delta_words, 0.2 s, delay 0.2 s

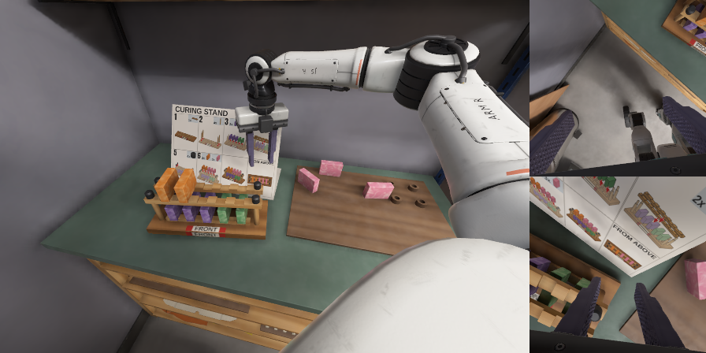R -11 355 504, -3 100 8, 96 0 29, 49. L -415 130 121, 0 100 0, 81 0 59, 128. Base. Head -36 40. Camera 534, 0 64 77, 100 0 0

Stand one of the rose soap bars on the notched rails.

R right 86 down 42 away 33 tipaway 1 ccw 9 tipleft 1 L right 0 tipaway 0 B500500500
